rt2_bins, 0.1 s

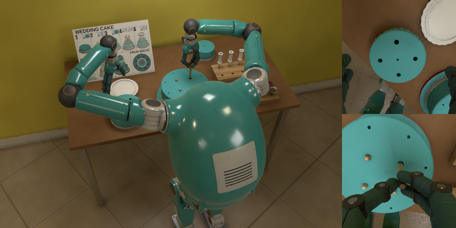R 465 -102 916, -1 -1 -100, 13 -99 1, 0, tips 0 -9 145, 12 5 146, -12 9 147. L 451 300 945, 0 0 -100, 65 -76 0, 126, tips 0 75 145, 12 -74 147, -12 -74 147. Base. Camera -763 486 2104, 61 -24 -76, -37 -93 0

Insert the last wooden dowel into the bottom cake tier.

0 129 128 119 128 128 128 255 128 128 128 128 128 128 128 128 128 128 128 128 128 128 128 0 128 128 128 128 128 128 128 128 128 128 128 128
